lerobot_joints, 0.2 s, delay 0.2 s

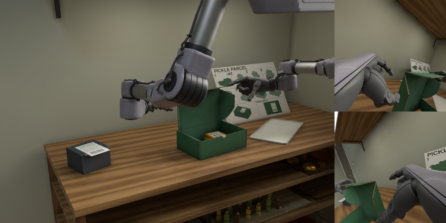R joints -4 24 88 108 -57 -36, 431 -182 199, -1 90 -44, 91 18 36, 71, tips 15 -12 123, 26 105 125, 5 44 75, -11 40 66, -27 38 60. L joints -5 23 89 108 -53 -35, 442 181 199, 4 -90 -43, -92 13 -36, 29, tips 15 -16 124, 23 -77 125, 5 -44 74, -11 -40 66, -27 -38 59. Torso joints 611. Base. Camera -658 817 525, 83 -48 -27, -51 -86 -3
{"right_j1.pos": -4.4, "right_j2.pos": 23.6, "right_j3.pos": 88.3, "right_j4.pos": 108.5, "right_j5.pos": -57.0, "right_j6.pos": -35.9, "right_grip.pos": 74, "right_thumb_x.pos": 15.5, "right_thumb_y.pos": -12.0, "right_thumb_z.pos": 123.1, "right_index_x.pos": 25.9, "right_index_y.pos": 104.8, "right_index_z.pos": 124.5, "right_middle_x.pos": 5.0, "right_middle_y.pos": 43.9, "right_middle_z.pos": 74.5, "right_ring_x.pos": -11.3, "right_ring_y.pos": 39.7, "right_ring_z.pos": 66.3, "right_little_x.pos": -27.0, "right_little_y.pos": 37.6, "right_little_z.pos": 59.5, "left_j1.pos": -4.7, "left_j2.pos": 22.8, "left_j3.pos": 89.0, "left_j4.pos": 107.7, "left_j5.pos": -53.5, "left_j6.pos": -35.0, "left_grip.pos": 30, "left_thumb_x.pos": 15.2, "left_thumb_y.pos": -16.4, "left_thumb_z.pos": 124.0, "left_index_x.pos": 23.2, "left_index_y.pos": -77.2, "left_index_z.pos": 125.4, "left_middle_x.pos": 5.0, "left_middle_y.pos": -43.6, "left_middle_z.pos": 74.2, "left_ring_x.pos": -11.3, "left_ring_y.pos": -40.2, "left_ring_z.pos": 65.8, "left_little_x.pos": -27.1, "left_little_y.pos": -37.7, "left_little_z.pos": 59.2, "t1.pos": 610.7, "forward.pos": 0.0, "left.pos": 0.0, "turn_left.pos": 0.0}

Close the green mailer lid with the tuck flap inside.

{"right_j1.pos": -3.2, "right_j2.pos": 22.1, "right_j3.pos": 87.7, "right_j4.pos": 106.6, "right_j5.pos": -57.2, "right_j6.pos": -35.2, "right_grip.pos": 52, "right_thumb_x.pos": 14.9, "right_thumb_y.pos": 2.2, "right_thumb_z.pos": 124.2, "right_index_x.pos": 24.1, "right_index_y.pos": 86.8, "right_index_z.pos": 125.6, "right_middle_x.pos": 5.0, "right_middle_y.pos": 43.9, "right_middle_z.pos": 74.6, "right_ring_x.pos": -11.3, "right_ring_y.pos": 39.7, "right_ring_z.pos": 66.4, "right_little_x.pos": -26.9, "right_little_y.pos": 37.4, "right_little_z.pos": 59.1, "left_j1.pos": -4.7, "left_j2.pos": 22.8, "left_j3.pos": 89.0, "left_j4.pos": 107.7, "left_j5.pos": -53.5, "left_j6.pos": -35.0, "left_grip.pos": 30, "left_thumb_x.pos": 15.5, "left_thumb_y.pos": -16.6, "left_thumb_z.pos": 124.4, "left_index_x.pos": 23.2, "left_index_y.pos": -77.2, "left_index_z.pos": 125.4, "left_middle_x.pos": 5.0, "left_middle_y.pos": -43.7, "left_middle_z.pos": 73.4, "left_ring_x.pos": -11.5, "left_ring_y.pos": -40.5, "left_ring_z.pos": 65.6, "left_little_x.pos": -27.1, "left_little_y.pos": -37.8, "left_little_z.pos": 59.2, "t1.pos": 610.7, "forward.pos": -0.1, "left.pos": -0.1, "turn_left.pos": 0.0}
